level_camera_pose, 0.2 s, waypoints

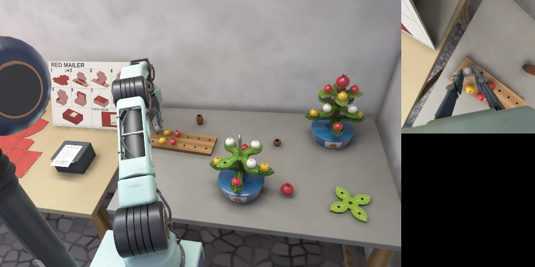R -278 828 1057, 0 100 1, 81 -1 58, 28. Base. Camera 890, -6 64 76, 99 10 0
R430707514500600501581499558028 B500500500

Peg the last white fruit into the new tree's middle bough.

R434699510500600501581499558020
